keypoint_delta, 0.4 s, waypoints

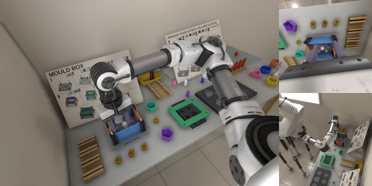R -122 442 318, 0 100 0, -83 0 -56, 50. Base. Camera 597, -7 67 74, 99 11 0

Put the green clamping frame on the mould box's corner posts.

R635500542476500517528501481 B500500500
